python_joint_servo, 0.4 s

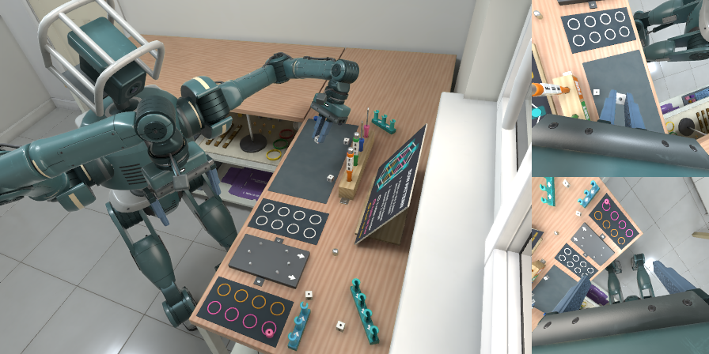R joints 133 13 -101 79 -49 98 -115, 416 -17 1100, 0 0 -100, 0 -100 0, 110. L joints 115 107 -98 106 117 -108 -80, 263 458 914, -5 -47 -88, -100 -1 7, 15. Torso joints 271. Base. Camera 955 -133 1638, -63 35 -69, 59 80 -13
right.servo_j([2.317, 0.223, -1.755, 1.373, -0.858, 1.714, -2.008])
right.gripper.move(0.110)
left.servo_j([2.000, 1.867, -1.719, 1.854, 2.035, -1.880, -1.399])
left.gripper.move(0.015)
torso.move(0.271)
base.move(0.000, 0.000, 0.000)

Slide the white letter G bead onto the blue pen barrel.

left.servo_j([1.986, 1.759, -1.606, 1.470, 2.012, -1.949, -1.301])
left.gripper.move(0.000)
